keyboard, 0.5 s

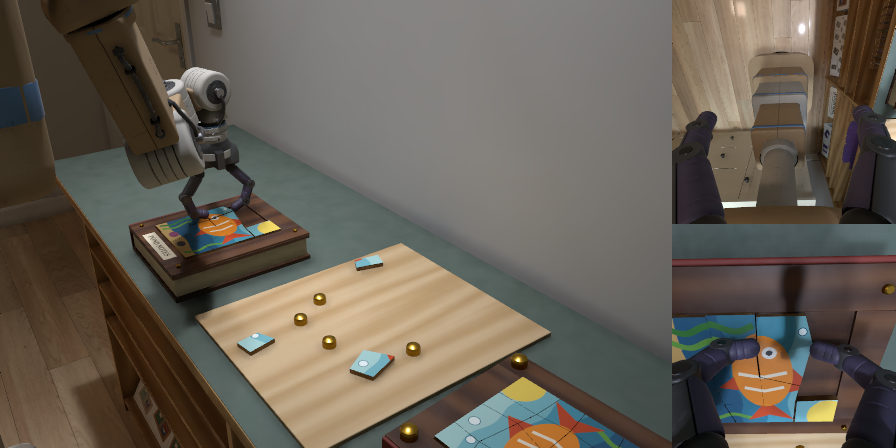R -228 496 1068, 0 100 0, 87 0 50, 43, tips 0 -29 131, 0 30 131. L -635 221 789, 0 100 0, 84 0 55, 126, tips 0 75 146, 0 -74 147. Base. Camera 551, -1 44 90, 100 3 0

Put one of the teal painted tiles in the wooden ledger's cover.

R> r1 z5 thumb 0 -6 1 index 0 6 2
